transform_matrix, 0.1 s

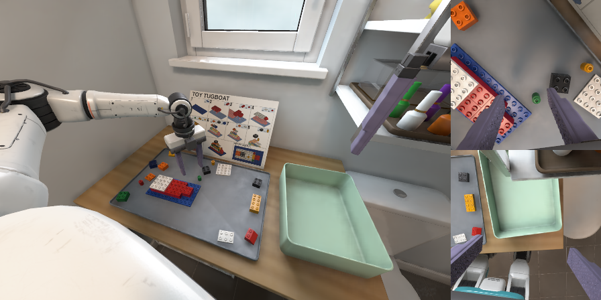R 426 -112 359, 0 0 -100, 0 -100 0, 128. L 427 374 74, 0 0 -100, 93 -38 0, 64. Base. Head 31 40. Camera 143 44 514, 65 40 -64, 52 -85 0
right matrix: 1.000 0.000 0.001 0.426 0.000 -1.000 -0.001 -0.112 0.001 0.001 -1.000 0.359; gripper: 0.128
left matrix: 0.379 0.925 -0.005 0.427 0.925 -0.379 0.001 0.374 -0.001 -0.005 -1.000 0.074; gripper: 0.064
base: 0.000 0.000 0.000
head: 0.549 0.699

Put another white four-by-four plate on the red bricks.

right matrix: 1.000 0.000 0.000 0.426 0.000 -1.000 0.000 -0.112 0.000 0.000 -1.000 0.359
left matrix: 0.646 0.763 -0.004 0.471 0.763 -0.646 0.002 0.340 -0.001 -0.005 -1.000 0.071; gripper: 0.077
